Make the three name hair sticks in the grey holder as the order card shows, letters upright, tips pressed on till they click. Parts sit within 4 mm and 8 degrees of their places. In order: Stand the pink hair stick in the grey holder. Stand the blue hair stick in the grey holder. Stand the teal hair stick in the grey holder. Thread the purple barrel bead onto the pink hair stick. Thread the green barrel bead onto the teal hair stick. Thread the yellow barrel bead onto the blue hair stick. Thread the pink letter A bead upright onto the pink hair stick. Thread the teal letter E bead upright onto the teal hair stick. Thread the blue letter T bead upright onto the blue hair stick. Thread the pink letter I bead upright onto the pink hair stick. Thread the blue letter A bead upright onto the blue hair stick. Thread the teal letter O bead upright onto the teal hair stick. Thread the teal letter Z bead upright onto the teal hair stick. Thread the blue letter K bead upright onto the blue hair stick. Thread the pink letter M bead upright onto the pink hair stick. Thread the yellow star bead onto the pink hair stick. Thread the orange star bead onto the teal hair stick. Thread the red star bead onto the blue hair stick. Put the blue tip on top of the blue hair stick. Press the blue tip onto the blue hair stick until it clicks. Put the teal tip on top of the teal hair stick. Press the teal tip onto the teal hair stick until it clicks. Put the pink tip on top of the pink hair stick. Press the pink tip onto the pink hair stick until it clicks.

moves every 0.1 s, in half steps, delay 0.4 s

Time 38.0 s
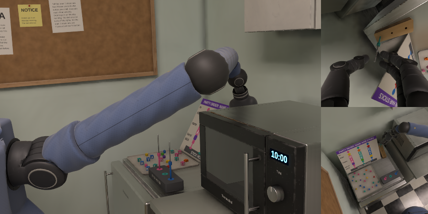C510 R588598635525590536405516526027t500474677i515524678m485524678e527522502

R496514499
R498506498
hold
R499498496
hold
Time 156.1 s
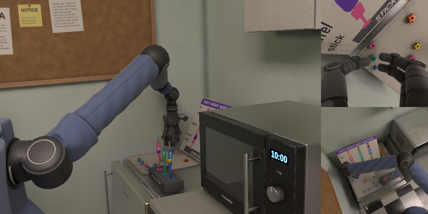C510 R509635721498600494455494411018t500479659i515520661m485519660e491518617

R496508499
R494520499502498500500
R494528499
R496526499
R498522498500500500500
R497516497
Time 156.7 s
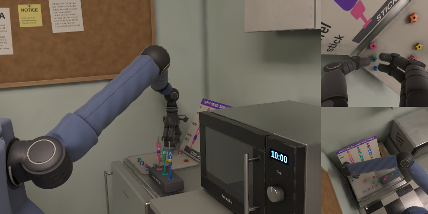C510 R509637721498600494455494411018t500479659i515520661m485519660e492519617

R497508497
hold
hold
Rt500505500i500495500m500496500
Rt500506500m500495500
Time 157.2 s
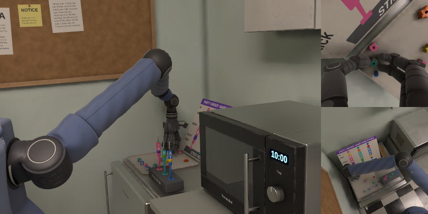C510 R509644721498600494456494411018t500479659i515520661m485519660e493523618

Ri500494500m500495500
Rt500501500i500494500m500498500
Rt500498499i500494499m500500499
Ri500494499
Rt500501499i500499499m500498499
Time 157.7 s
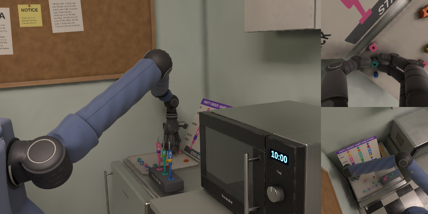C510 R508645721498600495456494411013t500481659i515517661m485517660e494523618

Rt500504499i500500499m500497499
hold
R498492498m500497499
R498490498
R500486498
